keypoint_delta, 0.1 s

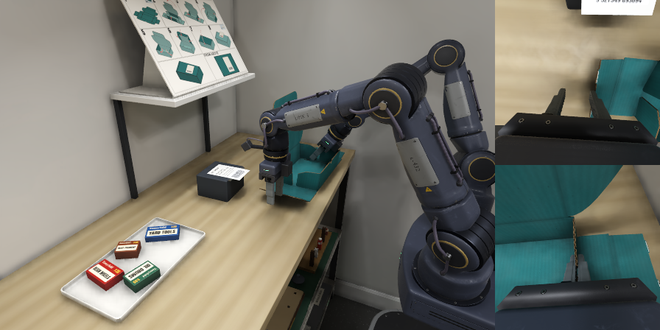R 252 505 1170, -51 81 29, 50 0 87, 2. L 73 478 823, 1 100 1, 49 -1 87, 46. Base. Camera 528, -1 42 91, 100 1 0

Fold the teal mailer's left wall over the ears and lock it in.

R500506499502499505498499498 L510487517507497512502502504 B500500500
